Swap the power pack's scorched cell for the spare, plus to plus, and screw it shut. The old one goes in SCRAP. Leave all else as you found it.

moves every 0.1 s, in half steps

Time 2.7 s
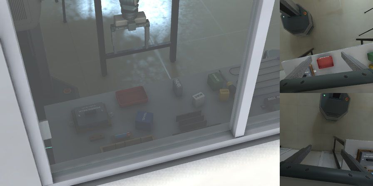C545 R353819574500600500597500523128e271764592 L486817632500600500597500523128e500764715

R498498502 L498498502
B501503500
B505510501
B511520503
B516531504
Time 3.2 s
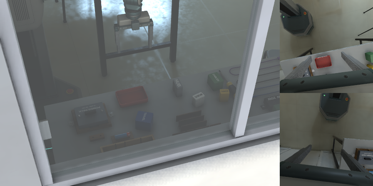C545 R359819572500600500597500523128e276764590 L492817631500600500597500523128e504764714

B521540505
R504500501 L504502501 B525547506
B527552507
B529556507
B530558507
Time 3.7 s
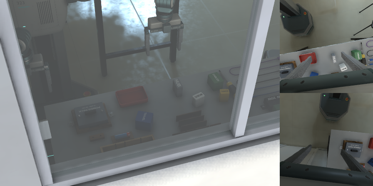C545 R390819566500600500597500525128e307764582 L521818628500600500597500525128e533764711

B530558508
B529556508
B528553507
B525548506
B521541505
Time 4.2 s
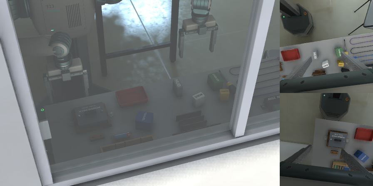C545 R430819559499600500596500528128e343764573 L559818625500600500596500528128e565764709

B517533504
B513524503
B507514502
hold
hold
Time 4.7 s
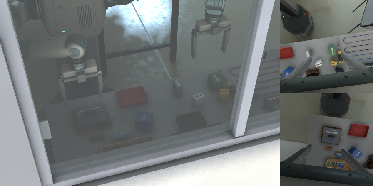C545 R440819557500600500596500529128e357764570 L569818624500600500596500529128e578764708

L494494503
hold
hold
hold
hold
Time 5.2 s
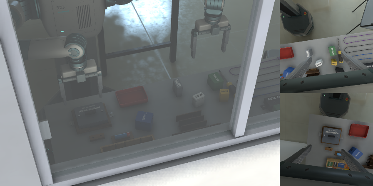C545 R440819557500600500596500529128e357764570 L569818624500600500596500529128e578764708

hold
hold
hold
hold
R493492505501500494460 L506506501500500500460
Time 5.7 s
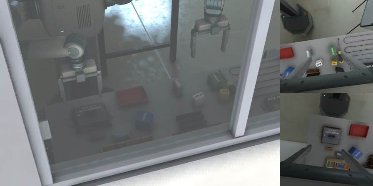C545 R440819557500600500596500529126e357764570 L569817624500600500596500529128e578764708

R485482508504500483460 L518516499500500500460
R470468517509500468460 L538534496500500500460
R459454522513500454472 L556552494500498500460
R450440528518500443500 L573568491500498498460
R446432528519500437500 L581576490500498498484e508538487
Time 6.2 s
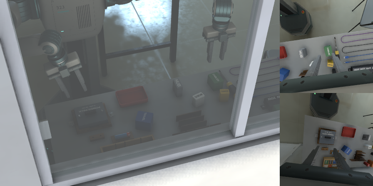C545 R434811561527596508592472528060e338769571 L579827623499600500596500529040e578767708

R444430531519500437500 L585576489e506534487
R446430528519500437500 L582574492
R451436525518500445500 L572564493
R459446522515500453500 L558552493
R470460517511500466500 L540536496e502518488
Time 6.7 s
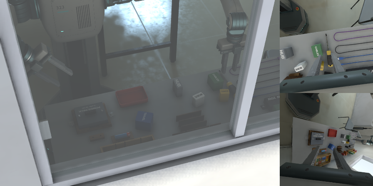C545 R424799566562576518573435522060e311781579 L595841621499600501595500530040e580773705

R479474511507500477500 L526522496498498498500e502516488
R489484508 L514510500e502512490
hold
R496496503
hold
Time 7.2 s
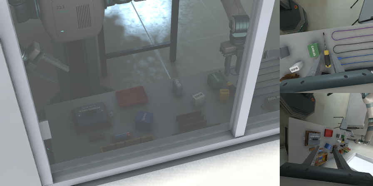C545 R422796567568571520568430520060e305784582 L597844621500600500595500531040e580775704

hold
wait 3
R497498505 L496496503
L496494503
hold
hold
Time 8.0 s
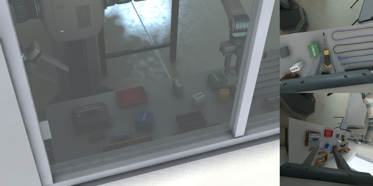C545 R422796567567571520568430520060e305784582 L597843621500600500595500531040e580775705

hold
L496504501500500500493
L496512501
L498526500
L498540500
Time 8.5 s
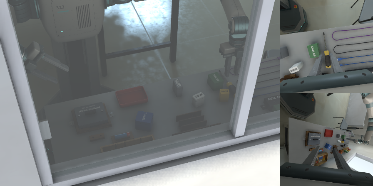C545 R422796567567571520568430520060e305784582 L597846621500600500595500531033e580776705

L498552500
L498558502502502500500
L498558500
L498556500
L496548501
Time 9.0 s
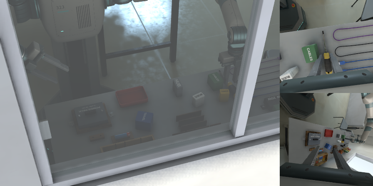C545 R422796567567571520568430520060e305784582 L597858620500600501595500530033e580779703

L498540502
L498526502
L498516502
L498510500
hold
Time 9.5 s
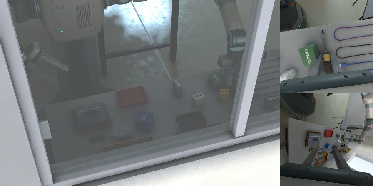C545 R422796567567571520568430520060e305784582 L597862620499600500595501530032e580781703

L498510502500500498468
hold
L500508502502500498500
hold
hold
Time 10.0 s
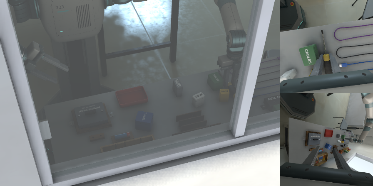C545 R422796567568571520568430520060e305784582 L597862620500600500595500530027e580781703

hold
L500500502
L500484502
L500454502e498482500
L500414502e497472505
L492384501e496466501
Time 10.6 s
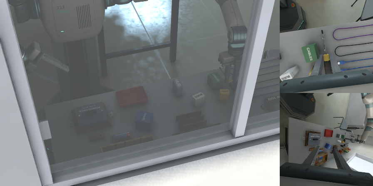C545 R422796567567571520568430520060e305784582 L597854620500600500595500530027e580779703

L482376499498504502500e495464497
L460388490499512506500
L433412482497522509500
L403438474496530513500
L380460467494536515500
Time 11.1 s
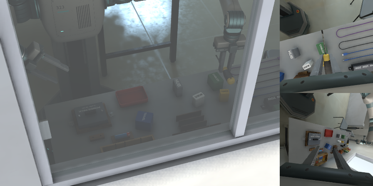C545 R422796567567571520568430520060e305784582 L588836618496600499598504520027e579773703

L363472462490542518500e495486468
L356480459489544520500e495486464
L354482459487546520500e493482467
L354482459487546520500
L353482461485544518500
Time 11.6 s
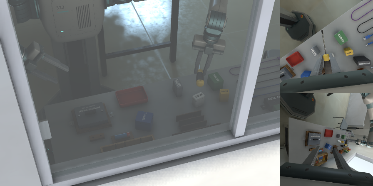C545 R422796567567571520568430520060e305784582 L557832608482598494597517485027e578770697

L352482459485544518500
L352482459483544519500e491492451
L354482459481544519500e488488445
L354482459480544517500e486486444
L354482459478542517500e485494440
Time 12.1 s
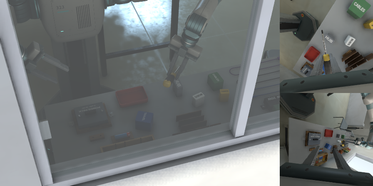C545 R422796567567571520568430520060e305784582 L527828599468594490585524453027e576768688

L354482459476542518500e482496436
L354482457476542518500e480498430
L354480457474542516500e477496429
L354480457474540516500e475500425
L354480459472540516500e470500424
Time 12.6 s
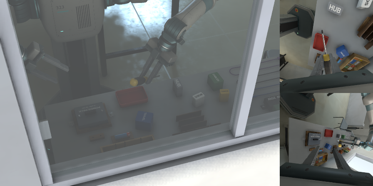C545 R422796567567571520568430520060e305784582 L498825590455588487564522427027e572766674

L354480459470538517500
R498498502 L354480459468538515500
L356480457468538515500e461512417
L358480458468536513500e455510414
L360482458470532513500e451510414
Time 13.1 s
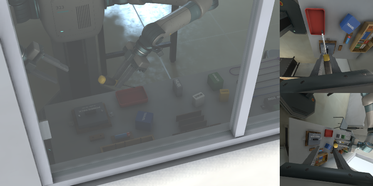C545 R422796567567571520568430520060e305784582 L468821581443580483540509409027e565767657

L367484461473526512500e447508417
L375488464479520509500e446504421
L392490469485512506500e445500427
L414494476e448494439
L437496483496502503500
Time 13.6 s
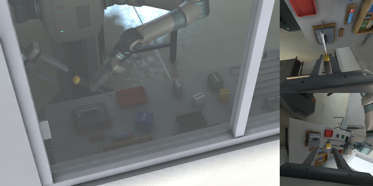C545 R422796567567571520568430520060e305784582 L445820574437575481529500404027e554767642

L458496490
L475498496
hold
L496498501
hold
hold
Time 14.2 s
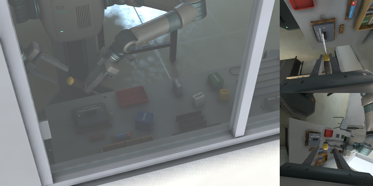C545 R422796567568571520568430520060e305784582 L441820572437575481529500404027e551766638

R500498502
hold
L503498504
hold
L503500504
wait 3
R507504505
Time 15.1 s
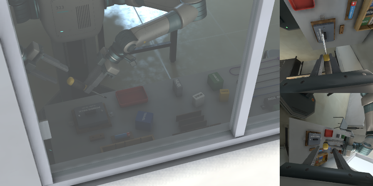C545 R422796567568571520568430520060e305784582 L441820573437575481529500404027e551766638

R513512506
R526528510502498500500e511512492
R538540513
R549550515
R553556516
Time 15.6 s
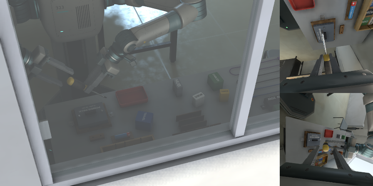C545 R427802568567571521568429520060e307786580 L441820573437575481529500404027e551766638

R553556518
R551554517
R545548516502500500500
R536540513
R526528510
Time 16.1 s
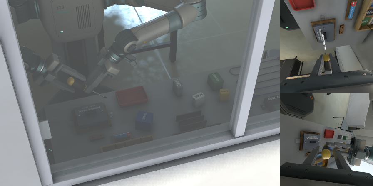C545 R437813571567571522568429520060e313792577 L441820573437575481529500404027e551766638

R517516508
R509508505
R505504505500500500460
R503500504500500500460
R500498502500500500460
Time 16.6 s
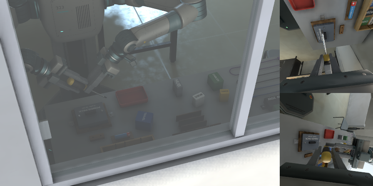C545 R439816572567570522568429519029e315793576 L441820573437575481529500404027e551766638

R500498502500500500471
hold
hold
L500498502500500500540
L500498502500500500540
L500498502500500500536
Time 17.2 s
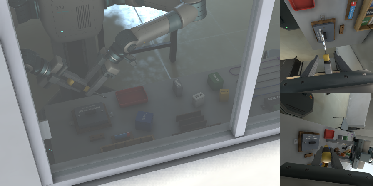C545 R439816572567571522568429519029e315793576 L441820573437575481529500404067e551766638

hold
L501496504
L505492505
L513484506
R498498502507508505500 L528478510
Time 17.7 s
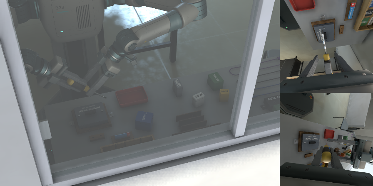C545 R439816572567571522568429519029e315793576 L443819573437575481529500404070e551766639

R498498502518522512500e504480497 L545474516
R498496500536544523500 L562484521
R498496500551564531500 L577502525
R496496499560582540500 L589528529e554536561
R494496499565592543500e521436495 L597548530e557544568
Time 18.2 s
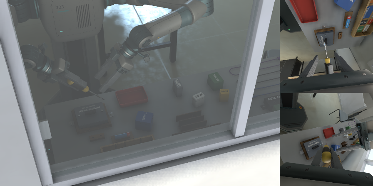C545 R439816572561577520578445471029e317786576 L457819577437575481529500404070e560769648

R493496497565600545500 L598558532e552548567
R492496499563604543500 L594560531e548552564
R492496499561608544500 L583554526e539542557
R491496497557610542500 L568546522
R491496495555612540500 L549532517
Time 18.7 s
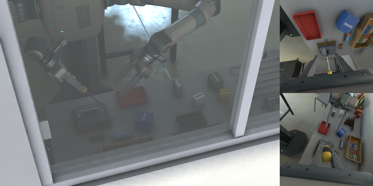C545 R437815571548587515539494408029e322771575 L474830583436575481529500404070e569777662

R490496498550614539500e535434503 L532520511
R490496498546616538500e533430507 L517510508
R490494498542616536500e538428509
R490494498538618535500e540430510 L500500502
R490494498536620535500e542430512
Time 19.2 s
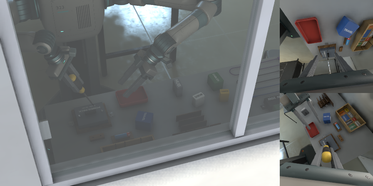C545 R436815570533594510457525413029e328757577 L478832584436575481529500404070e571779665

R490494498531622534500e544430514
R490494498527624532500e549430517
R491494497523624531500e549432519 L498498502
R490494498521626529500e552432523
R490494498516626528500
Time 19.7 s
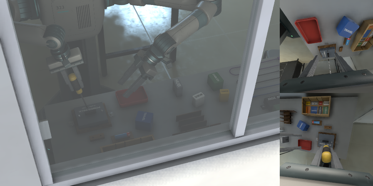C545 R434814569518598506403518485029e338742581 L478832583437575481529500404070e571779665

R490494498512626527500
R490494498508624525500
R492496499504618524500
R492504499501602520500
R494510499498582514500
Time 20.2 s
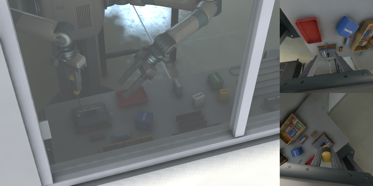C545 R433814568503600501422502562029e348729587 L478832584437575481529500404070e571779665

R494516499498558510500e536478513
R494520501499536506500e527488506
R496518501499520504500
R496514501
R498508502500502500500
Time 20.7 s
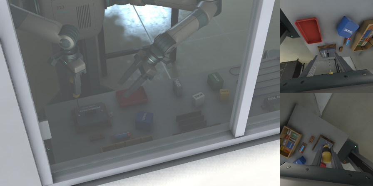C545 R432818568499600500437499578029e353726589 L478832583437575481529500404070e571779665

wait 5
L496498501
R496498501
hold
hold
hold
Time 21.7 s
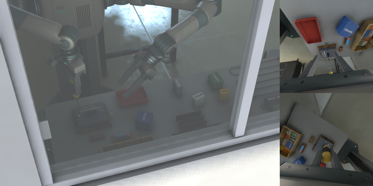C545 R432819568499600500437499578029e353726589 L477832583437575481529500404070e571779665

hold
R496502501
R496508501502502500500
R496510501
R496510501
R498510500500500500500
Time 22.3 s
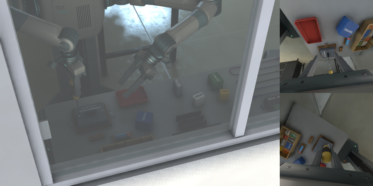C545 R432821568499600501438498578029e353727588 L477832583437575481529500404070e571779665

R496512503
hold
hold
R498502502
hold
hold
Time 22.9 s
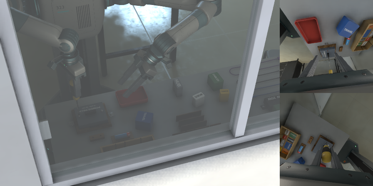C545 R432822568499600501437499578029e353728587 L477832583437575481529500404070e571779664

R498502502500452500500
R498504502500406500500
R498504500500370500500
R498504500502358498500
R498504500502354498500e483554468
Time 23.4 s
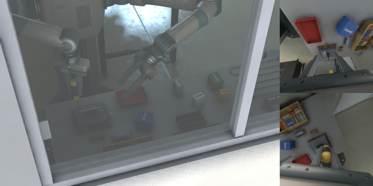C545 R432822568498600500402498519029e352734583 L477832583437575481529500404070e571779664

R498504500502352498500
R498504502502352500500
R498502502500352500500e490548475
R498502502500352500500
R498502502502352500500
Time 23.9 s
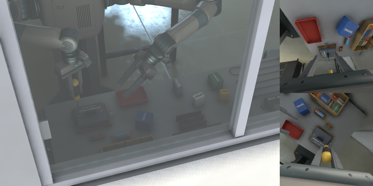C545 R432822568499600498435498424029e349743579 L477832583437575481529500404070e571779665

R498502502502352500500e493544481
R498502502502352500500
R498502502502350500500
R498502502500352500500
R498502502500352500500e496542484
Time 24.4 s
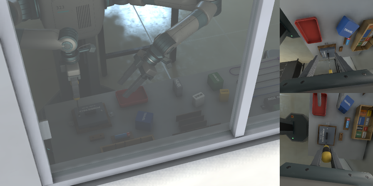C545 R432822568500600498534499406029e347751575 L477832583437575481529500404070e571779665

R496502503502352500500
R496502503502352500500
R496502503502352500500e498540486
R496502503500352500500
R498502502500352500500
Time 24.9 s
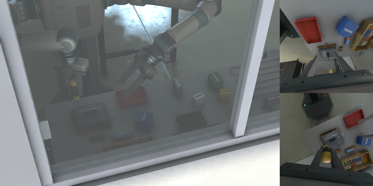C545 R432822568501600500598499483029e346759573 L477832583437575481529500404070e571779665

R498502502500352500500e502534490
R498500502500360500500
R498494502
R498486502500468500500
R498486502500542500500
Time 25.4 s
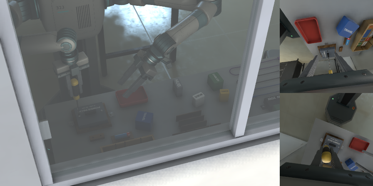C545 R432821568501600500588499547029e347763571 L477832583437575481529500404070e571779665

R498488502500596500500e499478506
R498494502500630498500e497472509
R500496500500644498500
R498496500500648498500e500464512
R498498500500650500500
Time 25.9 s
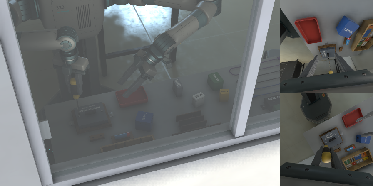C545 R432820568501600499591499458029e346757573 L477832583437575481529500404070e571779665

R498498500500650500500
R498498500500650500500
R498498500500648498500e506464513
R498496500500648498500
R496496501500650498500
